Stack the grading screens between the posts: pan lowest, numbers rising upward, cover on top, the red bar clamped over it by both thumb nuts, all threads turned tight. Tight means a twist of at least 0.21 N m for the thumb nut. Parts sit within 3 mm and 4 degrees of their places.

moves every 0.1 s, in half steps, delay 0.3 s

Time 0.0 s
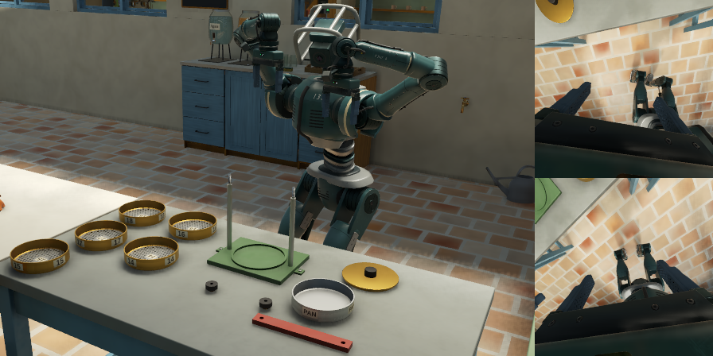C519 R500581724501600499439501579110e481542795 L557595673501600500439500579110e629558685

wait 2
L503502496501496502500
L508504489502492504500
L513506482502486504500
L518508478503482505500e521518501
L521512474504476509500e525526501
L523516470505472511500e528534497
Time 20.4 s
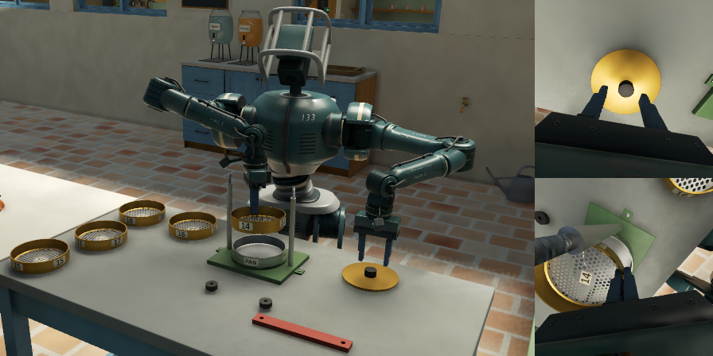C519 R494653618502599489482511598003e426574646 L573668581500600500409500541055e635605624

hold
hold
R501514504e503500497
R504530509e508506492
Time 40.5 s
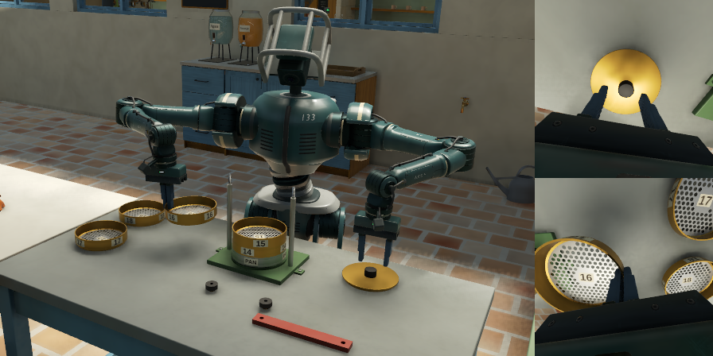C519 R432654631505600500407505536003e390597695 L573668581500600500409500541055e635605624

R572456431496534499500e542464420
R585460442496536499500e547462424
R593466452496536499500e552466427
R598474455495534497500e555474431
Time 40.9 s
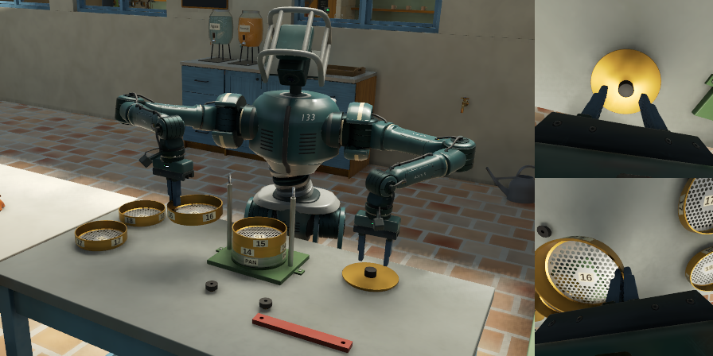C519 R440644612504600499419504558003e397590675 L573668581500600500409500541055e635605624

R601482465495534497500e558476436
R602490481495534497500e556480445
R597498511495534497500e546480462
R590504540495534497500
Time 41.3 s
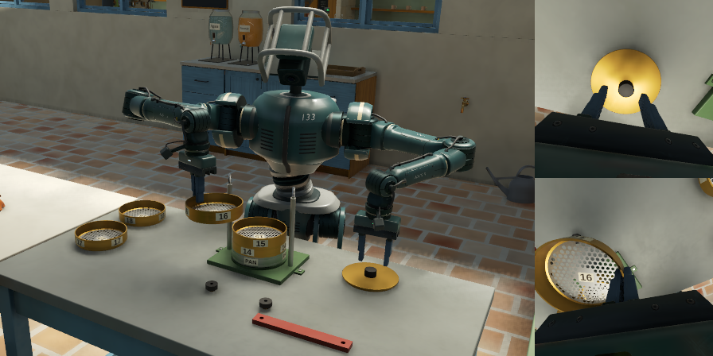C519 R462637600503600495438506579003e411582655 L573668581500600500409500541055e635605624

R579508561495532497500
R568510568495530497500
R555514565495528497500
R545516557495524497500
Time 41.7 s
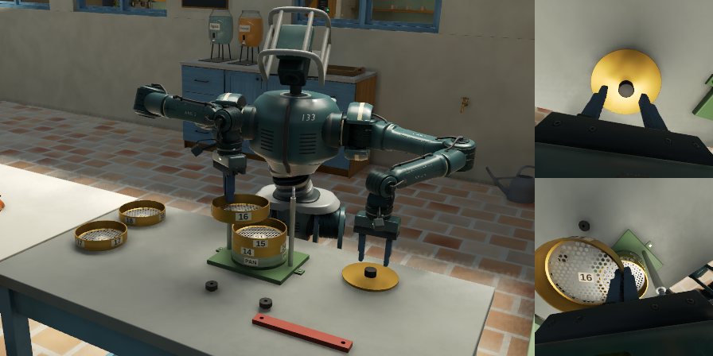C519 R479636602502600492457508590003e418579650 L573668581500600500409500541055e635605624

R530518538497518497500
R515516521500510498500
R504510509500506498500
R501504504
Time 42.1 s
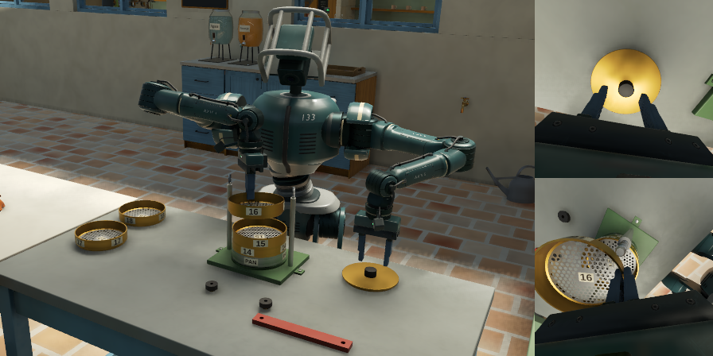C519 R493640616502599488478512597003e422576647 L573668581500600500409500541055e635605624

hold
hold
R502514501e505500497
R505532505e504506493
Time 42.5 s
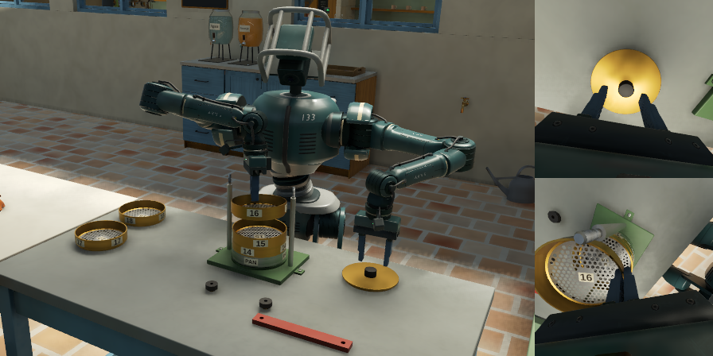C519 R494642618502599489482512598003e422576647 L573668581500600500409500541055e635605624

R505540505e504514491
R503538505498500499500e502514493
R502530508
R500520510500500500500
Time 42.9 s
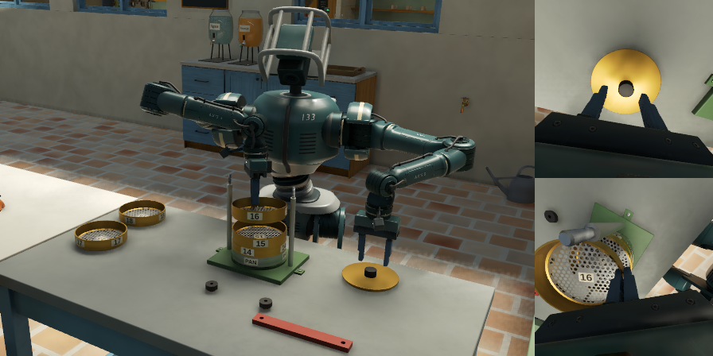C519 R495645618502599489481512598003e423577646 L573668581500600500409500541055e635605624

R499510511504500501500
R498502509509500502500
R500498502513500503500
R501498498515500502500
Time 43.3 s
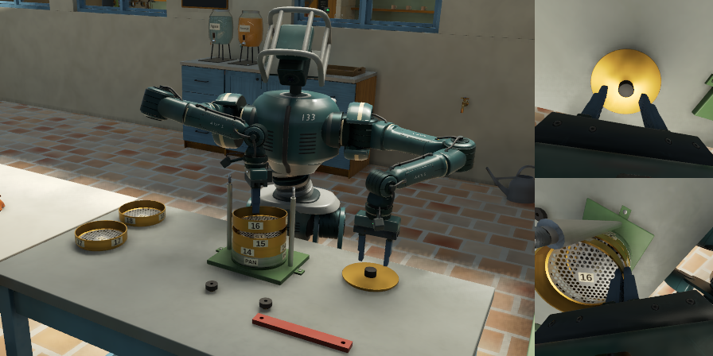C519 R495652620503599489482512598003e423579645 L573668581500600500409500541055e635605624

R503500495511500501500
R501502494506500501525
hold
hold
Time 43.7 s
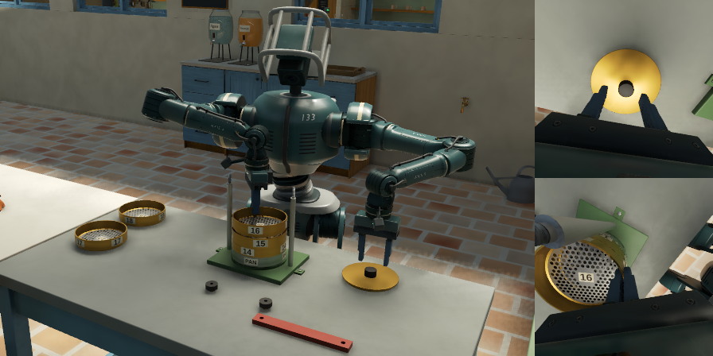C519 R495652621501600499481501598003e425581643 L573668581500600500409500541055e635605624

R500500500498500500500
hold
hold
hold
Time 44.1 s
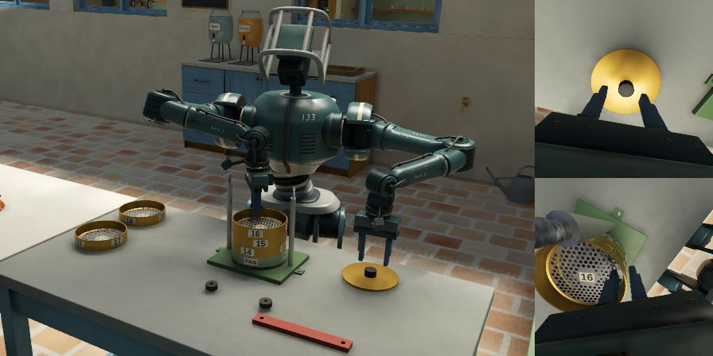C519 R495653620500600501481499598023e425581643 L573668581500600500409500541055e635605624

hold
R500482500
R500462502500500500504
R497434503
R490414509500502500500
